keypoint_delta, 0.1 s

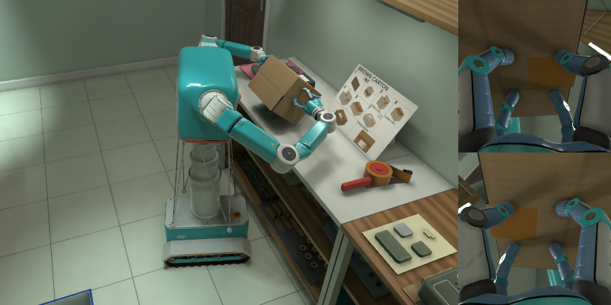R 363 932 1616, -35 -2 94, -93 16 -34, 65, tips 0 -40 123, 41 0 124, 0 38 123, -40 0 123. L 253 928 1889, 39 -3 -92, 91 -15 39, 67, tips 0 40 123, 40 0 123, 0 -40 123, -39 0 123. Base. Camera 1112, 1 61 79, 100 -2 0

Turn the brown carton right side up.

R499499503507512502496485500t500500500i497500500m500502501r500500500 L504499498504515502503487500t500501500i500500500m500500501r499500499 B500500500
